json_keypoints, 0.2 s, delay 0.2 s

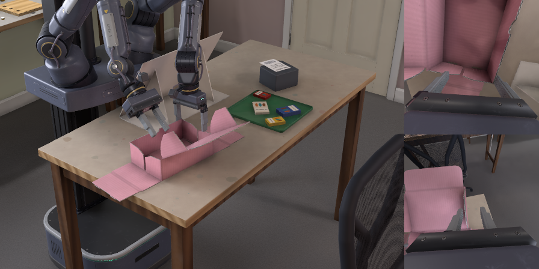R 588 -229 997, 75 -4 -66, -5 -100 0, 40. L 487 18 881, 7 0 -100, -100 -4 -7, 106. Base. Camera 1762 -1329 1897, -58 64 -50, 74 67 0
{"right": {"points": [497.7, -224.1, 1075.6, 589.6, -198.9, 996.7, 586.3, -259.2, 996.7]}, "left": {"points": [478.6, 18.6, 1000.4, 423.8, 15.7, 876.4, 549.5, 20.6, 884.9]}, "base": [0.0, 0.0, 0.000]}

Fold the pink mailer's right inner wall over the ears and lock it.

{"right": {"points": [490.7, -286.0, 1074.4, 565.3, -250.7, 978.5, 561.1, -331.0, 979.3]}, "left": {"points": [481.4, 18.2, 991.9, 423.1, 16.0, 869.6, 548.8, 20.5, 874.4]}, "base": [-0.1, 0.0, 0.000]}
